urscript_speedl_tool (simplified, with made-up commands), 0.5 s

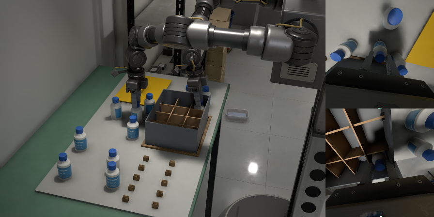R 169 875 1495, 20 98 -6, 26 0 96, 35. L -91 879 1479, 0 100 0, 26 0 96, 36. Base. Camera 1824, 1 52 85, 100 -2 0

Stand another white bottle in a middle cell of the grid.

right: speedl(in_tool([-0.007, 0.003, -0.035, 0.00, 0.00, 0.00]), a=5)
right: rq_move(179)
left: speedl(in_tool([0.000, 0.000, -0.029, 0.00, 0.00, 0.00]), a=5)
left: rq_move(215)
set_base([0.000, 0.000, 0.000])
